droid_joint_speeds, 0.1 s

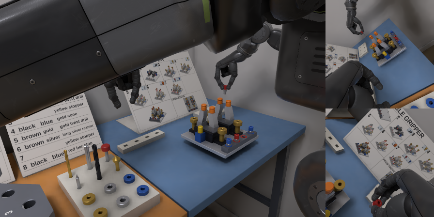R joints 36 33 -31 100 45 -76 4, 520 -185 175, 1 0 -100, 87 49 1, 5, tips 15 35 124, 24 55 125, 5 56 125, -10 41 57, -22 41 52. L joints 32 67 -26 116 98 -77 -39, 361 263 251, 0 1 -100, -26 96 1, 14, tips 15 -26 124, 15 -67 126, 6 -43 74, -10 -40 66, -21 -39 59. Torso joints 397. Base. Camera -147 421 425, 84 -42 -36, -46 -89 -4

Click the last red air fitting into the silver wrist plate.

[-0.22, 0.15, 0.00, 0.92, 0.08, -0.35, 0.34, 1.00, 0.000, 0.000, 0.000, 0.000, 0.000, 0.000, 0.000, 0.000, 0.000, 0.000, 0.000, 0.000, 0.000, 0.000, 0.000, 0.00, 0.00, 0.00, 0.00, 0.00, 0.00, 0.00, 0.86, 0.000, 0.000, 0.000, 0.000, 0.000, 0.000, 0.000, 0.000, 0.000, 0.000, 0.000, 0.000, 0.000, 0.000, 0.000, 0.000, 0.000, 0.000, 0.00]
